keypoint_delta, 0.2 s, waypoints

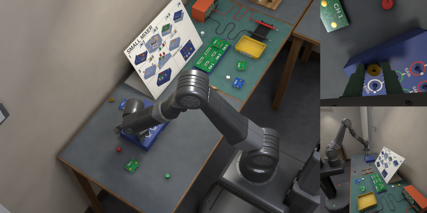R -182 1586 845, 0 100 0, -58 0 81, 29. Base. Camera 1652, -5 85 53, 100 6 0

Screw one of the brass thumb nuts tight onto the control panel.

R500500500516499519485499482 B500500500
